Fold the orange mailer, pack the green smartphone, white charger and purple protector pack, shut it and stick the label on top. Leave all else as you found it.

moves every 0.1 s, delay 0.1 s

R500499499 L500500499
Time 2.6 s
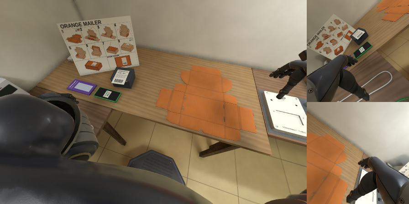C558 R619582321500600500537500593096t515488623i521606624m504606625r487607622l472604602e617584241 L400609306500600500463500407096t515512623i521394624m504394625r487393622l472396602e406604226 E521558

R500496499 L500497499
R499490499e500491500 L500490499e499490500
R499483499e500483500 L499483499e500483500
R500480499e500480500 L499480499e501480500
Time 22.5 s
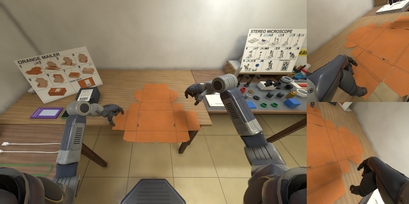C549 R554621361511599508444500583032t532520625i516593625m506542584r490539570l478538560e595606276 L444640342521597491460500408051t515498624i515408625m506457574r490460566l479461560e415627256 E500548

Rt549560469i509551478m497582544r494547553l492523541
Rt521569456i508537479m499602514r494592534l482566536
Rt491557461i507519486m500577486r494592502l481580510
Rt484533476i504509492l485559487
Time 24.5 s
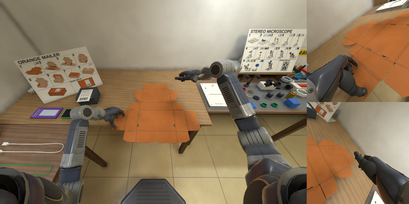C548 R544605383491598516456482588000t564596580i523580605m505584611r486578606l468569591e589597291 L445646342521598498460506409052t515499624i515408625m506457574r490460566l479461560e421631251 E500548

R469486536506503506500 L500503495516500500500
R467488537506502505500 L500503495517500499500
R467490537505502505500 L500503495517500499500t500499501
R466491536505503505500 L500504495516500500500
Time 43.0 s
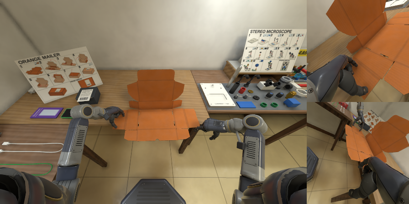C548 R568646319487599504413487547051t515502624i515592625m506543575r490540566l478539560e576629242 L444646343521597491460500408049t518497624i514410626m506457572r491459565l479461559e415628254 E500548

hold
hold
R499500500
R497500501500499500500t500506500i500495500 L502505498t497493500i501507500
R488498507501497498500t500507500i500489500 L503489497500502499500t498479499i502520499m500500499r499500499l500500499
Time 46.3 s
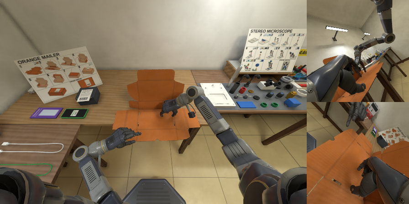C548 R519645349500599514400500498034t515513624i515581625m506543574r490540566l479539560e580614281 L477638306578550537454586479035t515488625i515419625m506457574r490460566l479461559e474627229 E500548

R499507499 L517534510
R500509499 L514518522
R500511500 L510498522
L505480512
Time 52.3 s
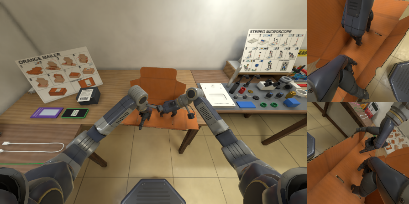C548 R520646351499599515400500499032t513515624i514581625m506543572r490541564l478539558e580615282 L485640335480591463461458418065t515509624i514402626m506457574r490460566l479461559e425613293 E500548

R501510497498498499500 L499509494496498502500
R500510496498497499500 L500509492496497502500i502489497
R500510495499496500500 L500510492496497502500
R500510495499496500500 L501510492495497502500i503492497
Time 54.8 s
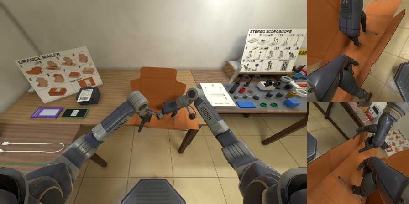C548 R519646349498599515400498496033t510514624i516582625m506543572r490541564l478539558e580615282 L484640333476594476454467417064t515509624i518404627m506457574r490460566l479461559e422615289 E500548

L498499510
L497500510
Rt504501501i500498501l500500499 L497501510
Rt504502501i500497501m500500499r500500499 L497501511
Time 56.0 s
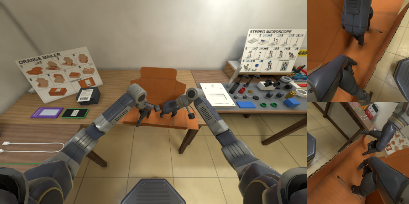C548 R519646350499599515400499497033t512515624i515582625m506543570r490541563l479540557e580615282 L483641340474590466452457423069t515513623i515402626m506457574r490460566l479461559e425610296 E500548

Ri500498500 Lt498492502i501496499
Rr500500501 Lt500491503i501503501m500500499r500500499l500500499
Rm500500501l500499501 Lt501488503i501509502m500500497r500500497l500500497
R502511501t504501501 L498510499498501501500t501492502i501504501
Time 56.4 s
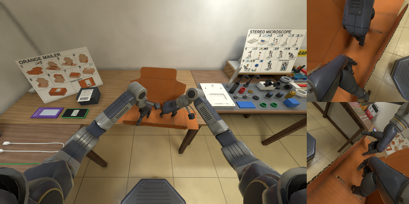C548 R519646350498599515400499497033t511515623i515582625m506543571r490541563l479540557e580615282 L483640341475590464452456424068t515513623i514403626m506457574r490460566l479461559e425610296 E500548

R501493499i500497501 L497510499498504501500i501503501m500500497r500500497
R502472497499502499500r500500499l501500500e507490507 L496510500498508501500m500500497r500500497l501499498
R507460489498505502500t501498500i500501500r499500500 L495510500498510502500m500500497l501499498
R515464478497509505500t500491500i500507500m500500502r500500501l500500501 L494510499498509501500t497488504i501500500m500500497r500500497l500499498
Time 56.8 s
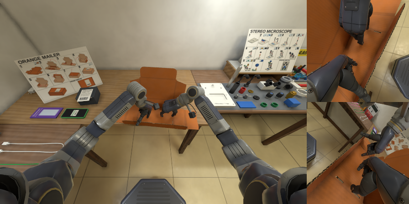C548 R521636347499599513400499501032t515515624i515580626m506543571r490541563l479539557e582613282 L482640341471590467445456429071t521517621i514406627m506457569r490460562l479460555e424609295 E500548

R521472470496512507500t500487500i500511500m500500503r500500502l500500502 L494510498498506501500t495489504i501499500m500500497r500499498l500500498
R525477468495514508500t500489500i500510500r500500502 Lt493490504i502497500m500499498
R527482467494515509500 Lt491492503
R527485466494515509500t500497500i500502500 Lt492491503i501500500m500500501r500499500l500500501
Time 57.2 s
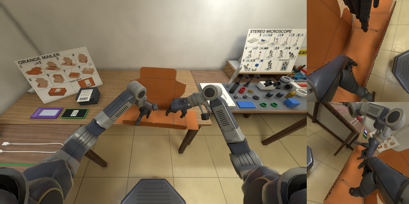C548 R531626333488599508403487522050t515503624i515592626m506543574r490541565l479539559e585620267 L481640341469589468442455431068t522514623i514406627m506456566r490459560l479460554e424609296 E500548

R528498466496512507500 Lt493490503
R530513466498509505500
R531523466500507505500 Lr500500501
R529527470501506504500
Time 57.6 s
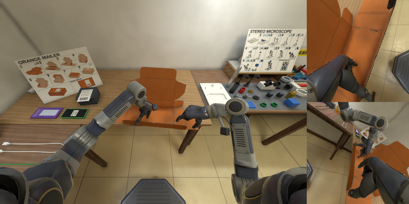C548 R542628320480598508409479536052t515501624i515592626m506543574r490541565l479539559e574630247 L481641341469589468442455431069t522515622i514406627m506456568r490459560l478460554e424609296 E500548

R521528493500502500500e485506483
R512528519498497495500 Lm500500501
R504518534497497494500
R496504538498499496500
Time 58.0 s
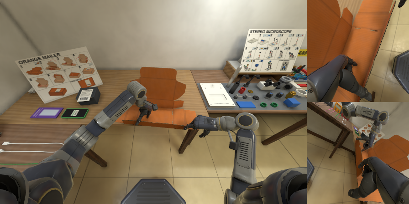C548 R551639321482598508409480537052t515501624i515592626m506543574r490541565l479539559e576629247 L481640341469589468442455432068t522514623i514406627m506456568r490459561l478460555e424609296 E500548

R487497537498500499500
R479496533497500501500
R471497525496500501500
R465499515495501502500i499501499
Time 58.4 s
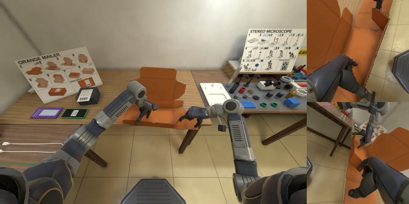C548 R544638336482598502409483537051t515501624i516591626m506543574r490541565l479539559e583623261 L481640341469589468442455432068t521514623i514406627m506456568r490459561l478460555e424609296 E500548

R463501503493501503500
R463501493492500503500e494501506
R467502482493500503500e492505497
R474502476495500503500i500502500
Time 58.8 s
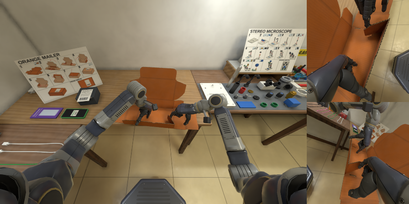C548 R529639335479597492410483539051t515501624i514591625m506543574r490541565l479539559e580624264 L481640341469589468442455432068t522514623i514406627m506456568r490459561l478460555e424609296 E500548

R493500491501499501500i500502500
R512498511508498498500
R525498519512497497500
R529498517512496497500i501500500
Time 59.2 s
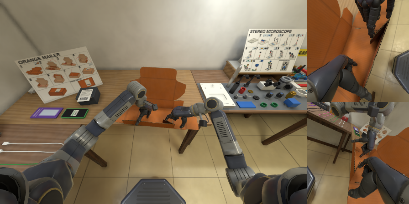C548 R529638335479598497409482537052t515501624i514593625m506543574r490541565l479539559e580624262 L482640341469589468442455432068t522514623i514406627m506456568r490459561l478460555e424609296 E500548

R533498511510496498500i501499500
R535499505508496499500
R523500501504497500500
hold
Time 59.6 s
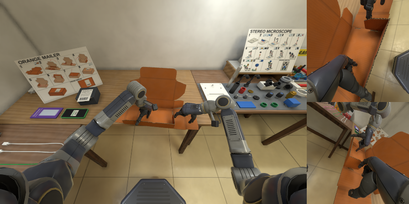C548 R544638339480598509406479528052t515501624i515592625m506543574r490541565l479539559e583623261 L481640341469589468442455432068t522514623i514406627m506456568r490459561l478460555e424609296 E500548

R499500500500500499500
hold
hold
R514502502500507498500t500496500i500504500
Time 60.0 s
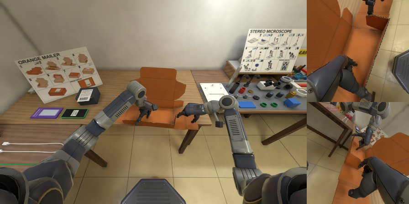C548 R544638339481598509406479528052t515501624i515592625m506543574r490541565l479539559e583623261 L481640341469589468442455432068t522514623i514406627m506456568r490459561l478460555e424609296 E500548

R529505504501514495500t500488499i500511500e503502487
R534506504502516494500t500488499i500512499
R533506505501516494500
R527505514501515495500
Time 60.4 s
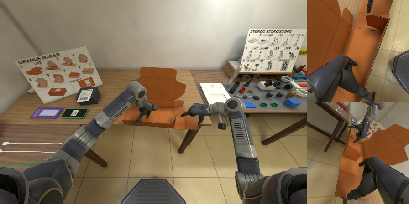C548 R559640341491599514414485548070t515489623i515604624m506543574r490541565l479539559e583624255 L481640341469589468442455432068t522514623i514406627m506456568r490459561l478460555e424609296 E500548

R519505525501512496500
R509506536500509498500
R501505545500507499500
R497504548501506499500
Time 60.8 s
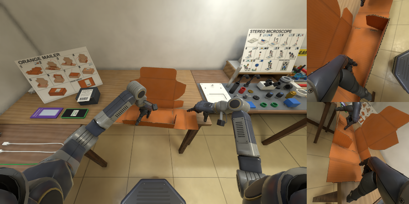C548 R564643356497599515421488561071t515489623i515605624m506543574r490541565l479539559e586620263 L481640341469589468442455432068t522514623i514406627m506456569r490459561l478460555e424609296 E500548

R494504545501505500500
R482502528e499491521
R471499507e496500506
R479498488
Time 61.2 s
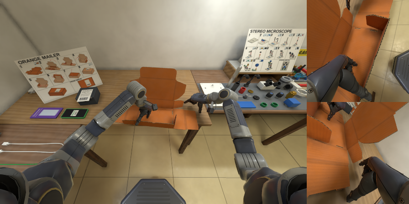C548 R559644368497599515425488564070t515489623i513603624m506543574r490541565l479539559e586616272 L481640341469589468442455432068t521514622i513407627m506456568r490459561l478460555e423609296 E500548

R489498475
R494498470501498499500i504503499
R493498470502495497500
R488497471505492495500i505506499
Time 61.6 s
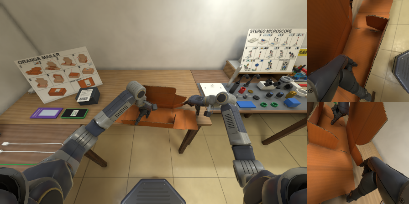C548 R557643359498598517424487564069t515489623i513601625m506543574r490541565l479539559e583622263 L481640341469589468443455431068t520515622i513408627m506456568r490459561l478460555e423609296 E500548

R488496475508492493500
R485497480509490493500i503506498
R482499486509487492500
R480500491508486492500
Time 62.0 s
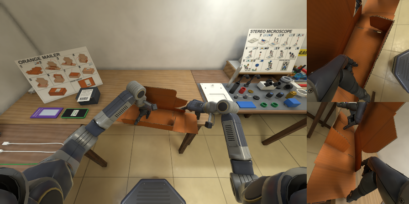C548 R553641350504595530416487553070t515489623i515604624m506543574r490541565l479539559e579627255 L481640341469589468442455432067t515515622i515410628m506456569r490459561l478460555e424609296 E500548

R478501494507486492500i503505498
R475502497507485491500i503507498
R471503500507486490500i504508498e501498505
R465505505507489490500
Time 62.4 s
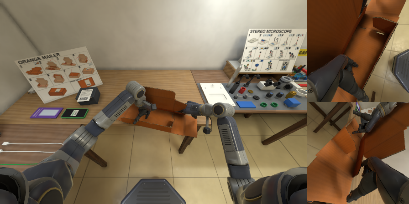C548 R544640350509589544406494533070t515489623i514604624m506543574r490541565l479539559e578627255 L480641341468589468442455432061t513512623i513415628m506456568r490459561l478460555e423609296 E500548

R467506509508492491500i504506498 Lt502490503i502493499
R469507513508493492500 Lt501490502i502495499m500500499r500500499
R472509517507495494500 Li503494499m500500497r500499498l500499498
R477511522506497495500 Lt501495501i502491499
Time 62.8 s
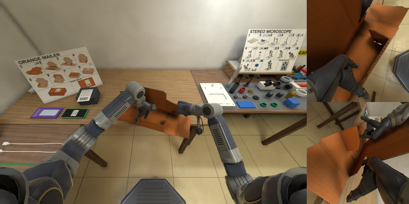C548 R535641357510582556403496523071t515489623i515605624m506543574r490541565l479539559e577627258 L480641342469590468442456431053t514505625i513418628m506456567r490459560l478459554e423609296 E500548

R483511523505498495500 Lt501500500i502488498m500499499
R487507514503499495500i503503499 Lt501502500i502486498l501501501
R493503501500500496500 Li502485498m500500502r500501502l501501502
R506496483494501500500 Lt501501500i503484498m500500503
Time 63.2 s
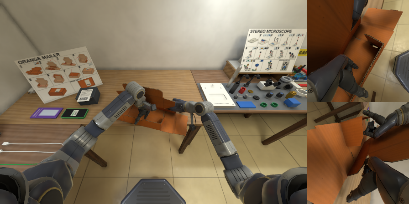C548 R532643363510579560402497520072t515488623i516607623m506543574r490541565l479539559e578625262 L480641341469590468442456431057t514509624i513418628m506456566r490458559l479460554e423609295 E500548

R519488470489501503500t500508501i500497501 Lm500500504r500501503l500501502
R534481473490501506500i498488502 Li501483497m500500503l500501502
R540482483493500508500t500507501i499488502 Lt500499500i500483497m500500503r500500502
R528488493497500505500t500505500i500491500 Lr500500502l500500502
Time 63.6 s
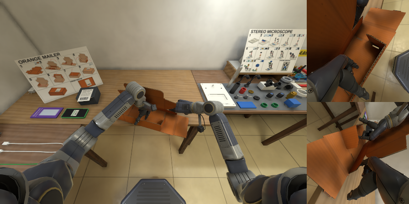C548 R542637353504587550403492522060t515496624i515597626m506543574r490541565l479539559e582625257 L481641341469590468442456432058t515510624i515418629m506456570r490459562l479461556e424609295 E500548

Rt500505500
Lm500500501
Rt500511501i500497501m500500499l500500499
R500500500t500501500i500501500m500501500l501500500 Lr500501501
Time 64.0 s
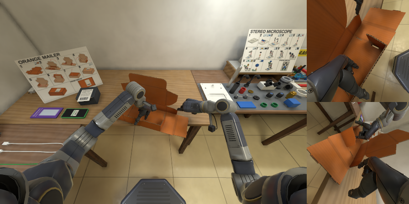C548 R547635352501587548403489522050t515503625i515591626m506543574r490541565l479539559e582625257 L481641341469590468442456432058t516510624i514418629m507456572r490459564l478461558e424609295 E500548

Rm500501500 Lm500500501l501500501
R501500500m500500501l500500501
R501501499i500503499
R501501499i500502499m500499500e504498499
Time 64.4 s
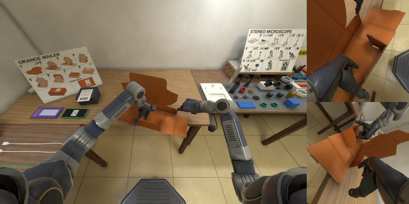C548 R547635352501587548403489522051t515502624i515592626m506544575r490541566l479539560e582625257 L480641341469590468442456432058t516510623i514418629m507456573r491460565l479461558e424609295 E500548

Re504498500
hold
Ri500499500
R500500500499500500500t500498500i500501501
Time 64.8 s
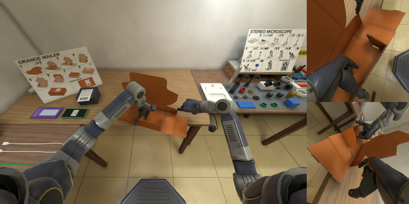C548 R547635352501588548403490522051t515502624i515592625m506543574r490541566l478539560e583624257 L480641341469590468442456432058t516510623i514418629m507456573r491460565l479461559e424609295 E500548

R499500501494502501500
R498499502488505502500i500502501
R498499503484507502500t500498500i500503500
R498499503484507502500t500496500i500505500
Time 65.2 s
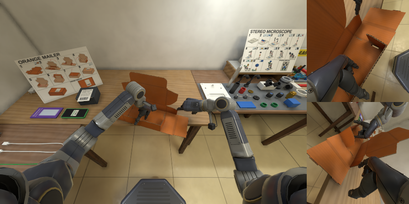C548 R547635352502593537404491528054t515500624i515594626m506543574r490541566l478539560e586621263 L480641341469590468442456432058t516510623i514418629m507456573r491460565l479461559e424609295 E500548

R499500502484506503500i500504499
R501501501484505504500t500496500i500503499
R501502502484505505500
R501502502484505505500t500497500i500503500
